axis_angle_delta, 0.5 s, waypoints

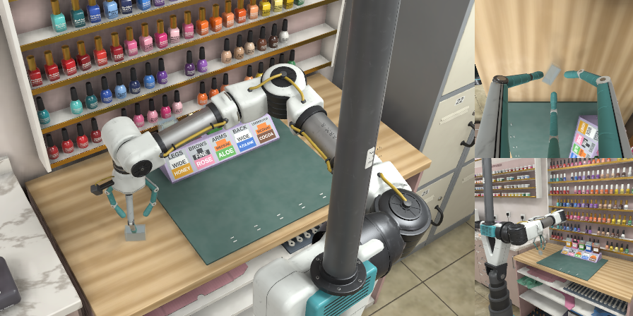R 584 84 66, 6 -4 -100, 86 -50 7, 52, tips 0 -32 199, 28 16 200, -28 16 199. Base. Camera -329 477 1192, 58 -45 -68, -59 -81 4

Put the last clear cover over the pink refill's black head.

position: 0.1 -0.1 -3.7; rotation: 0.26 0.13 -0.96 1.0; gripper: 5.1; thumb: 0.0 0.1 0.0; index: 0.0 0.0 0.0; middle: 0.0 0.0 0.0
base: 0.0 0.0 0.0
